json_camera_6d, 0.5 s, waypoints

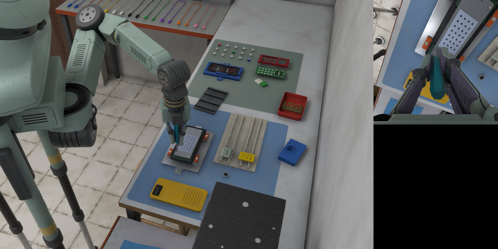R -33 42 1157, 1 73 69, 98 -13 12, 12. Base. Camera 926, -1 -73 -69
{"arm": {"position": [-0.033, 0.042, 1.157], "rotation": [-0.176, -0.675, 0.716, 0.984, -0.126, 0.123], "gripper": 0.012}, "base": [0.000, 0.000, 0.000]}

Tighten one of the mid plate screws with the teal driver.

{"arm": {"position": [-0.035, 0.046, 1.153], "rotation": [-0.177, -0.675, 0.716, 0.984, -0.126, 0.123], "gripper": 0.000}, "base": [0.000, 0.000, 0.000]}
